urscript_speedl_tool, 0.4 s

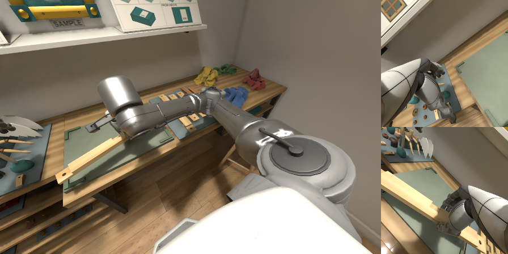R -252 370 324, 1 100 2, -75 0 66, 34, tips 15 26 134, 25 76 135, 7 76 135, -11 76 131. L -545 293 224, 0 100 0, 57 0 -82, 104, tips 9 10 133, 25 -112 135, 6 -113 135, -11 -113 131. Base. Head -34 46. Camera 494, 0 72 70, 100 0 0

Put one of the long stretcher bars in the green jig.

speedl(in_tool([0.010, -0.004, 0.129, 0.02, 0.00, 0.50]), a=5) # right
rq_move(208) # right
set_thumb([0.000, 0.000, 0.000]) # right
set_index([0.000, 0.000, 0.000]) # right
set_middle([0.000, 0.000, 0.000]) # right
set_ring([0.000, 0.000, 0.000]) # right
speedl(in_tool([0.001, -0.001, 0.000, 0.00, 0.00, 0.00]), a=5) # left
rq_move(0) # left
set_thumb([0.000, 0.000, 0.000]) # left
set_index([0.000, 0.000, 0.000]) # left
set_middle([0.000, 0.000, 0.000]) # left
set_ring([0.000, 0.000, 0.000]) # left
set_base([0.000, 0.000, 0.000])
set_head([0.00, 0.00])
